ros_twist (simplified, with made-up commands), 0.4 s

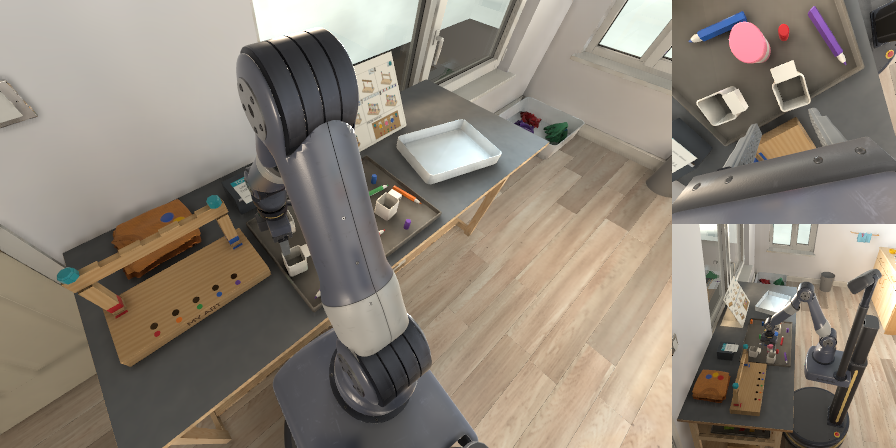R 450 16 135, 1 0 -100, -99 13 -1, 71. Base. Camera 4 115 784, 51 -31 -80, -52 -86 0

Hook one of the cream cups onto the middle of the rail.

twist: {linear: {x: -0.046, y: -0.039, z: -0.088}, angular: {x: 0.00, y: 0.01, z: 0.12}}
gripper: {position: 0.071}
cmd_vel: {linear: {x: 0.000, y: 0.000}, angular: {z: 0.000}}
